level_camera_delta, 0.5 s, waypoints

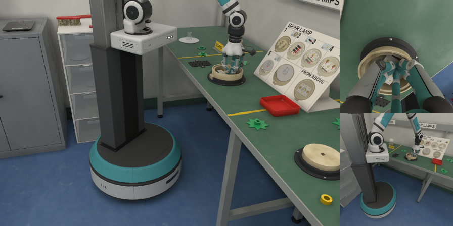R 307 534 1313, 0 100 0, -100 0 6, 5, tips 0 -10 146, 10 -3 145, 6 9 146, -7 9 146, -11 -4 146. Base. Camera 1387, 1 51 86, 100 -2 0

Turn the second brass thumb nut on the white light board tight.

R500499500500385499495t500502500i496501498m498496498r503497498l505502498 B500500500
